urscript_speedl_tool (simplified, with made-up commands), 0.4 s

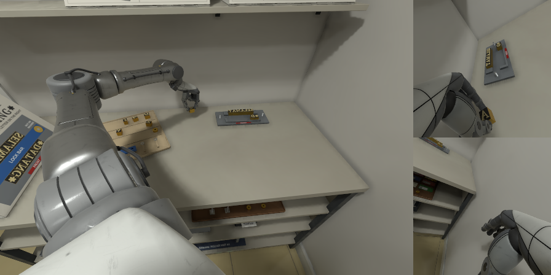R 532 463 -71, 0 100 0, 42 0 91, 104, tips 9 -10 133, 25 112 135, 6 113 135, -11 113 131. L -76 497 752, -2 100 -2, -87 -3 -49, 10, tips 15 -31 134, 17 -67 136, 7 -48 68, -11 -47 60. Base. Head 50 43. Camera 1375, 0 68 73, 100 0 0

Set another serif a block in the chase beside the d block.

right: speedl(in_tool([0.000, 0.000, 0.000, 0.00, 0.00, 0.00]), a=5)
right: rq_move(0)
right: set_thumb([0.000, 0.000, 0.000])
right: set_index([0.000, 0.000, 0.000])
right: set_middle([0.000, 0.000, 0.000])
right: set_ring([0.000, 0.000, 0.000])
left: speedl(in_tool([0.129, -0.244, -0.004, 0.01, 0.01, -1.06]), a=5)
left: rq_move(255)
left: set_thumb([0.000, 0.000, 0.000])
left: set_index([0.000, 0.000, 0.000])
left: set_middle([0.000, 0.000, 0.000])
left: set_ring([0.000, 0.000, 0.000])
set_base([0.000, 0.000, 0.000])
set_head([0.00, 0.00])
